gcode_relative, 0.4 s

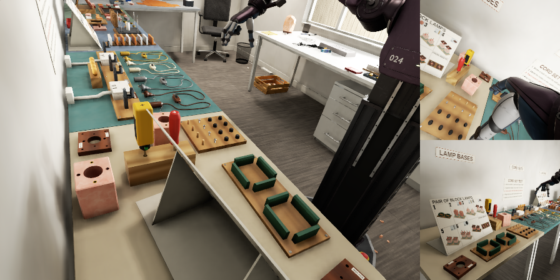R 402 -396 316, 10 14 -99, 96 -27 5, 81, tips 13 -11 103, 20 89 104, 5 90 105, -8 33 56, -18 33 50. Base. Camera 982 244 519, -51 -64 -57, -82 56 10

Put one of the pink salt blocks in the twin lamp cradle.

G91 G1 X4.0 Y31.5 Z-20.2 A6.8 B-0.1 C3.8 S80.6
